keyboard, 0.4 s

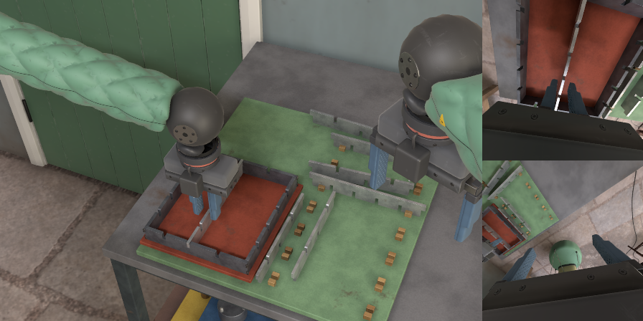R 176 639 560, 0 100 0, 70 0 -71, 110. L -107 906 798, 0 100 0, 90 0 -43, 22. Camera 1708, -4 70 71, 100 5 0

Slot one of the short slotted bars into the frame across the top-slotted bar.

L> d41 r13 s12 x4
